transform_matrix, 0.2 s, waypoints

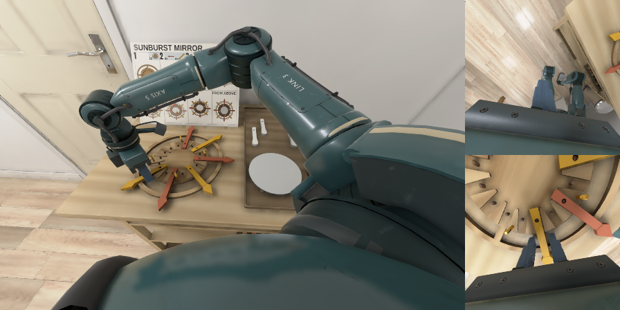R 468 -15 823, 0 0 -100, -100 -9 0, 28. L 328 247 975, -2 -1 -100, -3 -100 1, 0. Base. Head -37 46. Camera 94 -49 1188, 56 -42 -72, -61 -80 0
right matrix: 0.086 -0.996 0.002 0.468 -0.996 -0.086 0.000 -0.015 0.000 -0.002 -1.000 0.823; gripper: 0.028
left matrix: 1.000 -0.025 -0.015 0.328 -0.025 -1.000 -0.013 0.247 -0.015 0.013 -1.000 0.975; gripper: 0.000
base: 0.000 0.000 0.000
head: -0.650 0.799

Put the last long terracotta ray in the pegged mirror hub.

right matrix: 0.086 -0.996 0.003 0.468 -0.996 -0.086 0.000 -0.017 0.000 -0.003 -1.000 0.838
